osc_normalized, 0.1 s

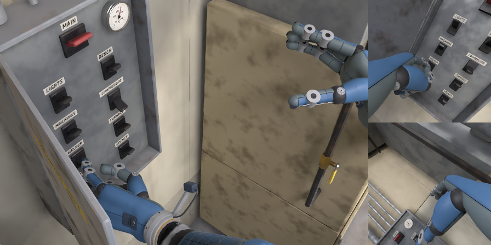R 742 -248 1476, 84 53 12, 48 -83 28, 154, tips 26 -17 196, 37 167 199, 7 168 200, -22 168 194. L 1026 52 1160, 64 -63 -44, -74 -66 -13, 0, tips 56 -124 151, 53 -177 193, 9 -65 103, -19 -60 95. Camera 502 426 2004, 44 -53 -72, -77 -63 -1

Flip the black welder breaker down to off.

[0.005, 0.001, -0.002, 0.000, 0.000, 0.000, -1.00, 0.000, 0.000, 0.000, 0.000, 0.000, 0.000, 0.000, 0.000, 0.000, 0.000, 0.000, 0.000, -0.064, -0.014, 0.015, -0.001, -0.005, -0.001, 1.00, 0.000, 0.000, 0.000, -0.009, 0.005, 0.002, 0.000, 0.000, 0.000, 0.000, 0.000, 0.000]
